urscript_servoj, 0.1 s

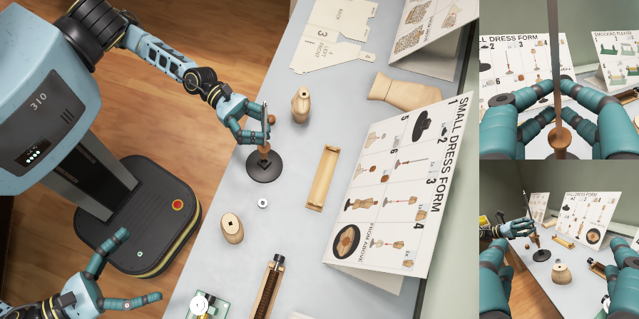R joints -3 28 4 132 -88 61 -127, 425 -93 266, 38 91 -12, 91 -40 -13, 112, tips 19 -66 131, 19 66 131, -19 66 131, -19 -66 131. L joints -42 23 17 136 -111 9 -133, 446 293 183, 98 -19 -1, -19 -98 -5, 2, tips 19 7 129, 19 -12 129, -19 -10 129, -19 9 128. Torso joints 655. Base. Camera 660 -32 961, -27 29 -92, 82 57 -6
servoj([-0.0576, 0.4883, 0.0612, 2.2993, -1.5375, 1.0711, -2.2167]) # right
rq_move(0) # right
set_thumb([0.019, -0.066, 0.131]) # right
set_index([0.019, 0.066, 0.131]) # right
set_middle([-0.019, 0.066, 0.131]) # right
set_ring([-0.019, -0.066, 0.131]) # right
servoj([-0.7342, 0.3999, 0.2930, 2.3708, -1.9413, 0.1492, -2.3233]) # left
rq_move(250) # left
set_thumb([0.019, 0.007, 0.129]) # left
set_index([0.019, -0.012, 0.129]) # left
set_middle([-0.019, -0.010, 0.129]) # left
set_ring([-0.019, 0.009, 0.128]) # left
set_torso([0.655])
set_base([0.000, 0.000, 0.0000])

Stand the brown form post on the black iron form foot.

servoj([-0.0584, 0.4882, 0.0620, 2.2997, -1.5369, 1.0712, -2.2172]) # right
servoj([-0.7455, 0.4378, 0.2779, 2.3520, -1.9136, 0.1068, -2.3374]) # left
rq_move(255) # left
set_thumb([0.019, -0.006, 0.123]) # left
set_index([0.019, 0.008, 0.119]) # left
set_middle([-0.019, 0.007, 0.121]) # left
set_ring([-0.019, -0.007, 0.120]) # left
